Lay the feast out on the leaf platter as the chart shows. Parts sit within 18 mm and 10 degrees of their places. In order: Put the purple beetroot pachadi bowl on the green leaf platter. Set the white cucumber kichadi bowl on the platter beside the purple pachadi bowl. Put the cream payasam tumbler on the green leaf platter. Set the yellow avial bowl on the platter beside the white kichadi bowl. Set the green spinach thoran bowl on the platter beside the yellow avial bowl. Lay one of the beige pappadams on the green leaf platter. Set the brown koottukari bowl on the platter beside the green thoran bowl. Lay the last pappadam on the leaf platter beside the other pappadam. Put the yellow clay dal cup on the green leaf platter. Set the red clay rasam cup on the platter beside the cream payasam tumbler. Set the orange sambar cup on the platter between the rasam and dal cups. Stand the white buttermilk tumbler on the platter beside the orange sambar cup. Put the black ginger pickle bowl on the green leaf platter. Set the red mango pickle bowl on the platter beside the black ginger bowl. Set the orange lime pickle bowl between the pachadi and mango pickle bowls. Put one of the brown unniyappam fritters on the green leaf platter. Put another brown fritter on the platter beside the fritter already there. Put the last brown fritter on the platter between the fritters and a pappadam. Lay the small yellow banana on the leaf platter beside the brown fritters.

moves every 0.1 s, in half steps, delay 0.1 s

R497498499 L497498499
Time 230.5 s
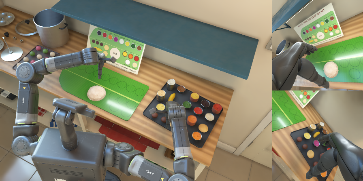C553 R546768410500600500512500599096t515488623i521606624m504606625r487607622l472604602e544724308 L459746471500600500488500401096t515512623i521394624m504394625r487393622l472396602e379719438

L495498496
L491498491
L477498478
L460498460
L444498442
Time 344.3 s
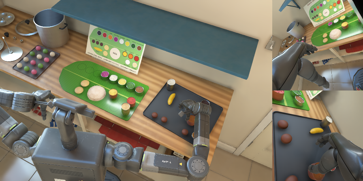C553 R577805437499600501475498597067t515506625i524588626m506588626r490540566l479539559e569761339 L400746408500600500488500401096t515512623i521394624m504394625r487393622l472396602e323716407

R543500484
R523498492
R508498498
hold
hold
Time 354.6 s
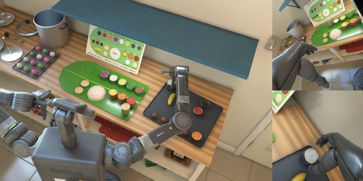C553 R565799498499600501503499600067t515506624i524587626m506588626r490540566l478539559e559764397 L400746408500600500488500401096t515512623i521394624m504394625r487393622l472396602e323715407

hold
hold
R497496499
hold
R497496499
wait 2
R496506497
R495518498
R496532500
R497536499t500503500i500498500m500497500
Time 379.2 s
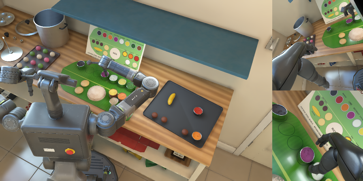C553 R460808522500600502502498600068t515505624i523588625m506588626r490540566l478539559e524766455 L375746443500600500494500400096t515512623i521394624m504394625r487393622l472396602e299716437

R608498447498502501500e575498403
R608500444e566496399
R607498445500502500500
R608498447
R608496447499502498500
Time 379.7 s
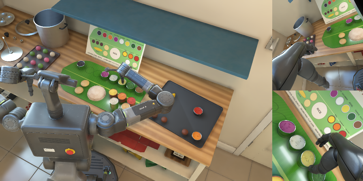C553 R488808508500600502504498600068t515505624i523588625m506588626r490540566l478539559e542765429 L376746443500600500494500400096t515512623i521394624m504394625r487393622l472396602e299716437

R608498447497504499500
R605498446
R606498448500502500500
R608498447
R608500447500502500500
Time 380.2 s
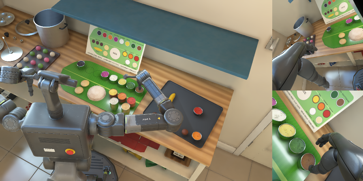C553 R516808494500600501506499600068t515505624i523588625m506588626r490540566l478539559e550763401 L376746443500600500494500400096t515512623i521394624m504394625r487393622l472396602e299716437

R606500448500504500500
R604500449e492494422
R606500448
R606500448500502500500
R608502447
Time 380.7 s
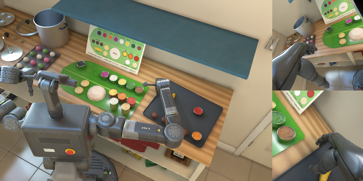C553 R544808480500600502508498600068t515505624i524588625m506588626r490540566l478539559e548761379 L376745442500600500494500400096t515512623i521394624m504394625r487393622l472396602e299715437

R608500447499502498500
R606500448499502498500e491502471
R606500448e493510479
R607500450500502500500
R606500448499504498500
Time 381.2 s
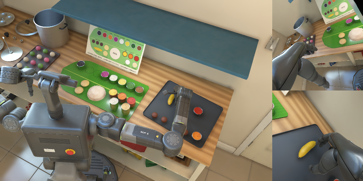C553 R572809466500600502510498600068t515505624i524588625m506588626r490540566l478539559e545761369 L376746442500600500494500400096t515512623i521394624m504394625r487393622l472396602e299716437

R604500449
R601500451499502498500
R593500457
R576500464500502500500
R554498473
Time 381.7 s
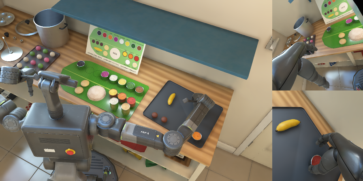C553 R598810453500600501512499599068t515505624i524588625m506588626r490540566l478539559e546762370 L376745442500600500494500400096t515512623i521394624m504394625r487393622l472396602e299716437

R529498487
R513498495
hold
hold
hold
hold
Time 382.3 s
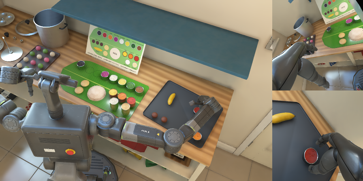C553 R604810450500600502512499599068t515505624i524588625m506588626r490540566l478539559e547763373 L376745442500600500494500400096t515512623i521394624m504394625r487393622l472396602e299716437

hold
R495498503
hold
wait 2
R497506504
R497516504
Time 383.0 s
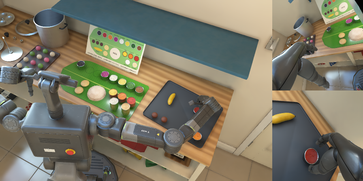C553 R603810450500600502512499599068t515505624i524588625m506588626r490540566l478539559e547762373 L376745442500600500494500400096t515512623i521394624m504394625r487393622l472396602e299716437

R499528503
R498534501t500503500i500498500m500497500
R498530501t500509500i500492500m500492500
R498522501t500512500i500488500m500488500
R498512501t500512500i500489500m500488500
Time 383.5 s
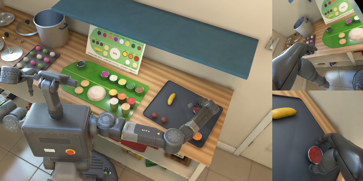C553 R603818450500600501512499599058t515510624i524584626m506583626r490540566l478539559e547763373 L376745442500600500494500400096t515512623i521394624m504394625r487393622l472396602e299716437

Rt500502500i500499500m500499499
Rt501506500i500500499m500499499r500500498l501500499
Rt501512498i500498499m500497498r500500497l501500497
Rm500495499
R498496501t501513498i499493500m500492499r500500497
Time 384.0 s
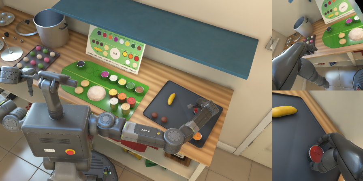C553 R603819450500600501512499599049t515515624i524580625m506580625r490540564l479539558e547763373 L376745442500600500494500400096t515512623i521394624m504394625r487393622l472396602e299716437

R498490501i499492500m500491499r500500497l501500498
R498482501t500511499l501501498
R498470501r500500497l500501498
R498462501t500513498i499494499l500500498
R498458501m500493498r500501497l500500498
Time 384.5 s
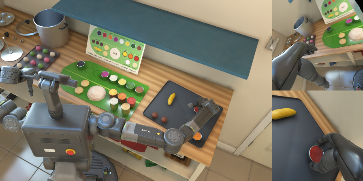C553 R603815450500600502512498599048t515515624i524578626m506578625r490540560l479540554e547763373 L376745442500600500494500400096t515512623i521394624m504394625r487393622l472396602e299716437

R498462501
R496474502
Rr499501498l500501499
hold
hold
R493496504r500501499l500501499
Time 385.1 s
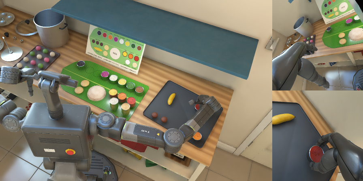C553 R603809450500600501512499599048t515515624i523578625m506578625r490541557l479540552e547762373 L376745442500600500494500400096t515512623i521394624m504394625r487393622l472396602e299716437

R484496509
R463494520e499506489
R441492529
R417488540500498500500
R402492546
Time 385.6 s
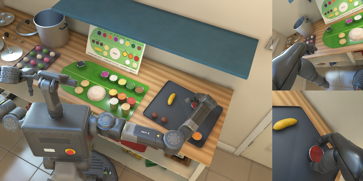C553 R597808454500600502512498599048t515515624i523578625m506578625r490542556l478542551e546763370 L376745442500600500494500400096t515512623i521394624m504394625r487393622l472396602e299715436

R394488552500496500500
R394490552
R393490550500498500500
R394490552500498500500
R393492550e507504526
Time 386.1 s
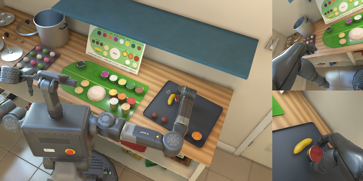C553 R571806466501600501510499599048t515515624i523578625m506578625r490542556l478542551e546760369 L376746442500600500494500400096t515512623i521394624m504394625r487393622l472396602e299715436

R394492552501496502500
R394494552
R394494552
R393498550500498500500
R393498550
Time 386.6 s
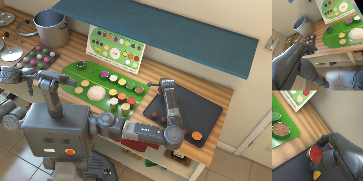C553 R544805480500600501508499600048t515515624i523578625m506578625r490542556l478542551e548761377 L376745442500600500494500400096t515512623i521394624m504394625r487393622l472396602e299716437

R395500549500498500500
R394498552500496500500
R392498553
R393498550500498500500
R393498550500498500500
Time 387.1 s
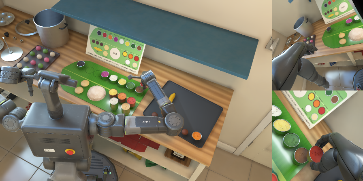C553 R517805493500600501505499600048t515515624i523578625m506578625r490542556l478542551e550763398 L376746442500600500494500400096t515512623i521394624m504394625r487393622l472396602e299715437

R395496549500498500500e481506603
R395496549e473502605
R395496549500498500500e463502608
R395500549500496500500e456506605
R395498549e448504603
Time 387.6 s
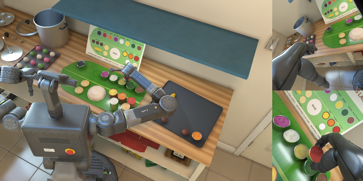C553 R493805505500600501504499600048t515515624i523578625m506578625r490542556l478542551e544765425 L376746443500600500494500400096t515512623i521394624m504394625r487393622l472396602e299715437

R397496549
R396496547502498499500
R394498548
R395498549501496502500
R395498549e415496575
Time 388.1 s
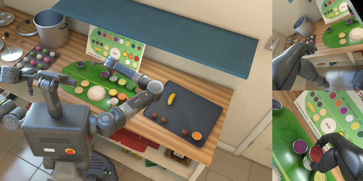C553 R463805520501600501502499600048t515515624i523578625m506578625r490542556l478542551e528766451 L375746443500600500494500400096t515512623i521394624m504394625r487393622l472396602e299716437

R394498548e410492569
R396504547502498499500
R399516545
R411528541502498499500
R428536534503498501500
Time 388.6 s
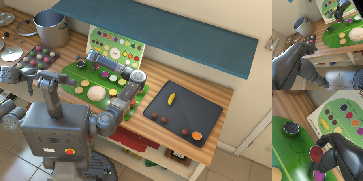C553 R436807533500600501499499600048t515515624i523578625m506578625r490542556l478542551e505766468 L375746443500600500494500400096t515512623i521394624m504394625r487393622l472396602e299715437

R451540524
R473538512e471514509
R490530503
R500520500500500500500t500510499i500496500m500495500
R504510498t500503500i500499500m500498500
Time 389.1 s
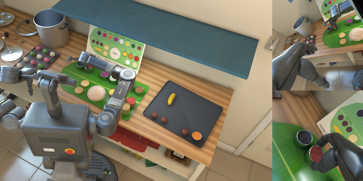C553 R424817539500600502498498600048t515515624i523578625m506578625r490542556l478542551e493770473 L375746443500600500494500400096t515512623i521394624m504394625r487393622l472396602e299715437

R502502499t500499500i500501500m500501500
Rt500499500i500501500
Rt500498500i500502500m500502500
Rt500498500i500503500m500502500
Rt500494500i500506500m500506500r500499501l500499501
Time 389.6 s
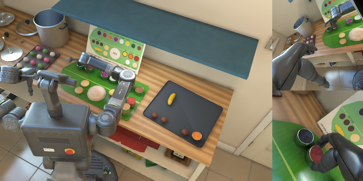C553 R424818539501600501499499600053t514513624i524580625m506580625r490542556l478542551e493771473 L375746443500600500494500400096t515512623i521394624m504394625r487393622l472396602e299715437

Rt500493500i500507500m500507500r500497503l501498503
R501498497i500505500r500498506l501498505
R503498496l500499503
R504498495t501499500l500500502
R504498495r500500502l500500502
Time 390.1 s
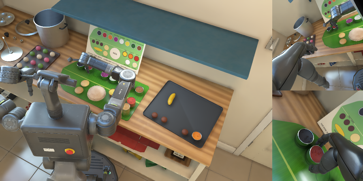C553 R424818539501600501499499600067t514506624i524587625m506587625r490540561l478539555e493771473 L375746443500600500494500400096t515512623i521394624m504394625r487393622l472396602e299715437

Rr500500502
Rr500500502
Rr500500502l500500502
R501494497r500500502
R501484497r500500502
R504470495l501500501
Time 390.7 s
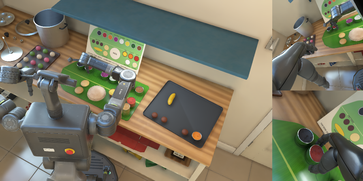C553 R425818539501600501499499600067t515506624i524587625m506588625r490540565l478539558e493771472 L375746443500600500494500400096t515512623i521394624m504394625r487393622l472396602e299715437

R511456492
R525450480500498500500i500501500m500501500
R548448463
R569456447500498500500
R586470436498496501500e592486455
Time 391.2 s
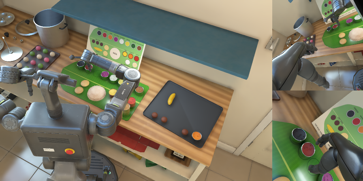C553 R431807534501600502498498600067t515506624i524588625m506588625r490540566l479539559e500767471 L375746443500600500494500400096t515512623i521394624m504394625r487393622l472396602e299715437

R594484429e599490443
R597492427500496500500e600496433
R596496426e595500424
R595500427498496501500e589502416
R596498426e585500405
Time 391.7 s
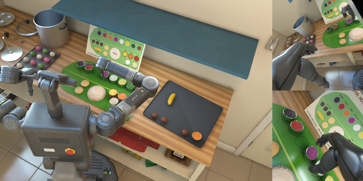C553 R455804515500600502495498600068t515506624i524588625m506588625r490540566l479539559e524765455 L375746443500600500494500400096t515512623i521394624m504394625r487393622l472396602e299716437

R596500426497496499500e579498397
R595498427499496498500
R595498427
R594498425500496500500
R595498427
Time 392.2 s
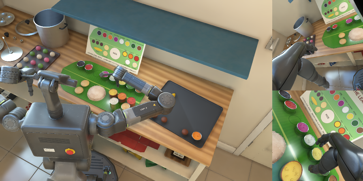C553 R479804497500600502492498600068t515506624i524588625m506588625r490540566l479539559e543765427 L376746443500600500494500400096t515512623i521394624m504394625r487393622l472396602e299716437

R595500427498496501500
R593498428
R594498429500498500500
R593498428499496498500
R596500428e480488365
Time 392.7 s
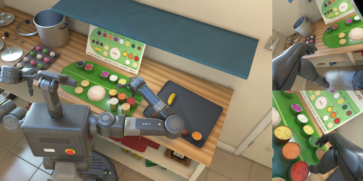C553 R501804479500600502489498599068t515506624i524588625m506588625r490540566l479539559e550762390 L376746442500600500494500400096t515512623i521394624m504394625r487393622l472396602e299716437

R594500429500496500500e470494376
R592502430e463496388
R594502429498496501500e461496401
R594504429497496499500e460502417
R594504429499496498500e460508426
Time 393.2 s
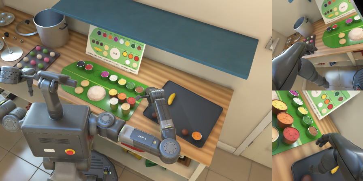C553 R528805458499600502486498599068t515506624i524588625m506588625r490540566l479539559e542759359 L376745442500600500494500400096t515512623i521394624m504394625r487393622l472396602e299716437

R594504429e463512440
R596504428499496498500e468514453
R592506430e475516466
R595506431499496498500
R593506432499496498500
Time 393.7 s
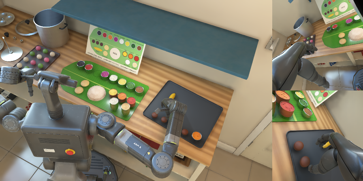C553 R552806439500600502483498599068t515506624i524588625m506588625r490540566l479539559e532763344 L376745442500600500494500400096t515512623i521394624m504394625r487393622l472396602e299716437

R592508430497496499500
R592506430497496499500
R595504431500496500500
R591504433
R589504434499496498500
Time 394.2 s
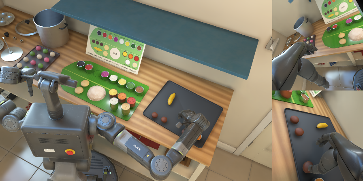C553 R577808420499600502480498598068t515506624i524588625m506588625r490540566l479539559e531766343 L376745442500600500494500400096t515512623i521394624m504394625r487393622l472396602e299716437

R579504440
R567502451
R546500467
R525500482497498499500
R510500493
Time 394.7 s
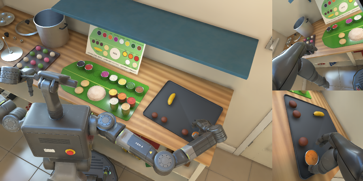C553 R593810408500600502478498598068t515506624i524588625m506588625r490540566l479539559e535766348 L376745442500600500494500400096t515512623i521394624m504394625r487393622l472396602e299716437

hold
hold
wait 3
R498496505
R497496506
hold
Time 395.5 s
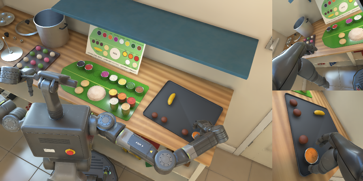C553 R595810407500600501477499597068t515506624i524588625m506588625r490540566l479539559e536766349 L376745442500600500494500400096t515512623i521394624m504394625r487393622l472396602e299716437

hold
hold
R499506503
R497518504
R497528504
R498532501t500503500i500497500m500497500
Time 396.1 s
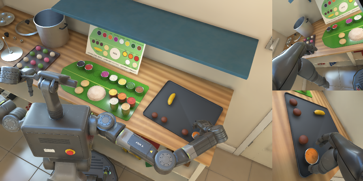C553 R594812407500600501477499597068t515506624i524588625m506588625r490540566l479539559e536767349 L376745442500600500494500400096t515512623i521394624m504394625r487393622l472396602e299716437

R498530501t500508500i500492500m500492500
R498524501t500512500i500488500m500488500
Rt500511500i500489500m500488500
R498502501t500503500i500499500m500499500
Rt500507499i499499500m500499499r500501498l500500498
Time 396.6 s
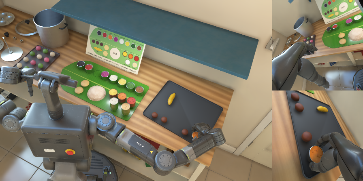C553 R594819407500600501477499597050t515514625i524578626m506579626r490540566l479539559e536769349 L376745442500600500494500400096t515512623i521394624m504394625r487393622l472396602e299716437

Rt501512498i499497499m500497498r500500497
Ri499495499l501500497
Rt500513499i500492499m500492499r500500497
R497490504t500512499r500500497l501501498
R497482504l500500498
R498470501r500500497l500500498
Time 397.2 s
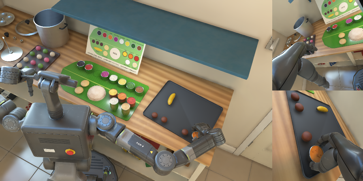C553 R594818407500600501477499597049t515515624i524578625m506579625r490540562l479540556e536769349 L376745442500600500494500400096t515512623i521394624m504394625r487393622l472396602e299716437

R498462501
R498458501t501513498r500501497l500501498
R497462504
R496476502
R499488503r499501498l500501498
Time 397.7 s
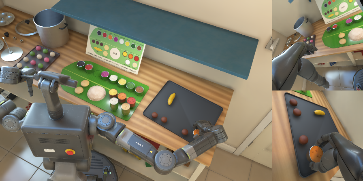C553 R594810407500600501477499597048t515515624i524578625m506578625r490541558l479540553e536766349 L376745442500600500494500400096t515512623i521394624m504394625r487393622l472396602e299716437

hold
hold
R492496506r500502499
R482492514
R465488528500502500500
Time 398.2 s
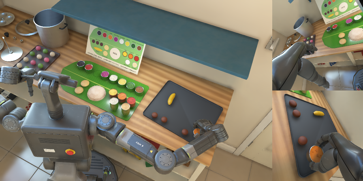C553 R594809408500600501477499597048t515515624i524578625m506578625r490542556l478541551e536766349 L376745442500600500494500400096t515512623i521394624m504394625r487393622l472396602e299716437

R446486543
R424484557500504500500
R410482569
R405480573500504500500
R405480576e494496492
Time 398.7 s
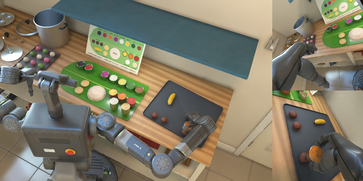C553 R582806417500600501479499598048t515515624i524578625m506578625r490543556l478541551e532765344 L376745442500600500494500400096t515512623i521394624m504394625r487393622l472396602e299716437

R406480575501504502500
R406482575501504502500
R405486573500504500500
R404490574
R405494576503504501500
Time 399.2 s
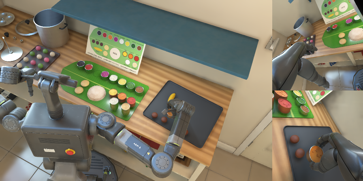C553 R556802438500600501483499599048t515515624i524578625m506578625r490543556l478541551e532761345 L376745442500600500494500400096t515512623i521394624m504394625r487393622l472396602e299716437

R405496576501504502500e528490539
R404498574500504500500e533492553
R405498576500504500500e538492566
R405498576e539494577
R405496576501504502500e538502593
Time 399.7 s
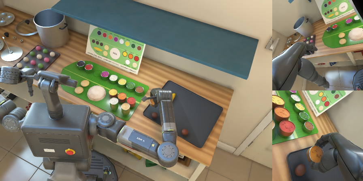C553 R531801458500600501486499599048t515515624i524578625m506578625r490543556l478541551e540758357 L376745442500600500494500400096t515512623i521394624m504394625r487393622l472396602e299715437

R404498574
R404498574500504500500
R405498573500504500500
R404498574502504499500
R404498574502504499500
